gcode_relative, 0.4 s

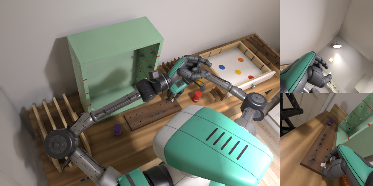R 479 -287 42, -1 5 -100, 6 100 5, 10, tips 15 29 125, 15 64 126, 7 44 74, -10 40 66, -21 39 59. L 282 -159 574, -63 -77 11, -76 58 -30, 9, tips 15 -30 124, 15 -65 125, 7 -43 74, -10 -40 66, -22 -39 59. Base. Camera -32 327 1126, 47 -34 -81, -46 -88 10

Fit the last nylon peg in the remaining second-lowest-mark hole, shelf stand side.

T1 G91 G1 X0.0 Y0.0 Z0.0 A0.0 B0.0 C0.0 S0.2
T1 M100 (thumb) 0.0 11.3 0.1
T1 M100 (index) 1.8 -10.0 0.2
T2 G91 G1 X0.0 Y0.0 Z0.0 A0.0 B0.0 C0.0 S9.3
